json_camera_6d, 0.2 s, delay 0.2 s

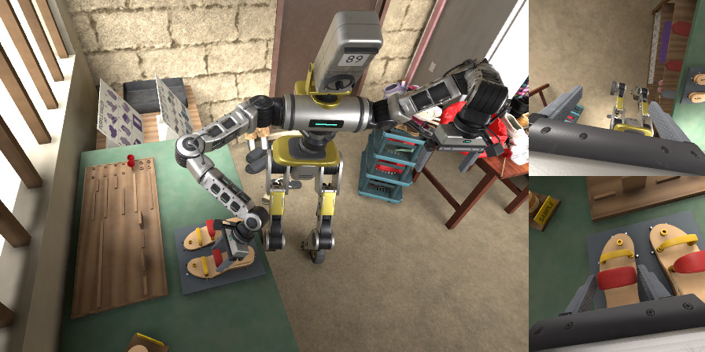R -148 262 1025, -60 66 45, -30 -70 64, 68. L 460 -24 833, -7 69 72, -100 -2 -7, 110. Base. Camera 1787, 6 -69 -72
{"right": {"position": [-0.148, 0.262, 1.025], "rotation": [-0.740, -0.253, -0.623, -0.300, -0.704, 0.643], "gripper": 0.068}, "left": {"position": [0.460, -0.024, 0.833], "rotation": [0.039, 0.726, -0.686, -0.997, -0.017, -0.074], "gripper": 0.110}, "base": [0.000, 0.000, 0.000]}

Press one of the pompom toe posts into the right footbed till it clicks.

{"right": {"position": [-0.148, 0.258, 1.020], "rotation": [-0.743, -0.252, -0.621, -0.300, -0.704, 0.644], "gripper": 0.068}, "left": {"position": [0.460, -0.024, 0.833], "rotation": [0.039, 0.726, -0.686, -0.997, -0.017, -0.074], "gripper": 0.110}, "base": [0.000, 0.000, 0.000]}
